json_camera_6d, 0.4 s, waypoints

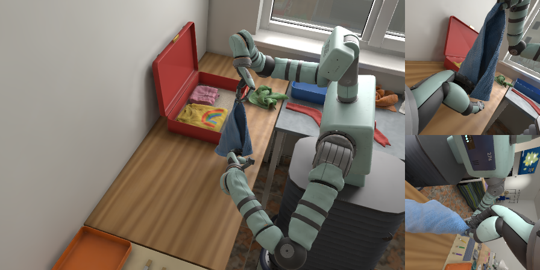R 126 -123 1389, -49 83 26, 71 55 -44, 0, tips 14 38 103, 18 45 105, 5 41 103. L 159 76 1465, 66 -11 74, 67 52 -53, 25, tips 13 -21 104, 18 -59 106, 3 -58 106. Base. Camera 1171, 4 -74 -67
{"right": {"position": [0.126, -0.123, 1.389], "rotation": [0.513, 0.034, 0.858, 0.705, 0.553, -0.444], "gripper": 0.000, "thumb": [0.014, 0.038, 0.103], "index": [0.018, 0.045, 0.105], "middle": [0.005, 0.041, 0.103]}, "left": {"position": [0.159, 0.076, 1.465], "rotation": [0.322, -0.850, -0.418, 0.675, 0.515, -0.528], "gripper": 0.025, "thumb": [0.013, -0.021, 0.104], "index": [0.018, -0.059, 0.106], "middle": [0.003, -0.058, 0.106]}, "base": [0.000, 0.000, 0.000]}

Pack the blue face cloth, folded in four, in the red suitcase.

{"right": {"position": [0.125, -0.122, 1.390], "rotation": [0.512, 0.026, 0.859, 0.706, 0.556, -0.438], "gripper": 0.000, "thumb": [0.017, 0.063, 0.088], "index": [0.016, 0.025, 0.095], "middle": [0.004, 0.036, 0.100]}, "left": {"position": [0.159, 0.075, 1.463], "rotation": [0.314, -0.852, -0.418, 0.675, 0.510, -0.534], "gripper": 0.022, "thumb": [0.013, -0.023, 0.105], "index": [0.018, -0.056, 0.106], "middle": [0.003, -0.055, 0.106]}, "base": [-0.001, 0.000, 0.000]}
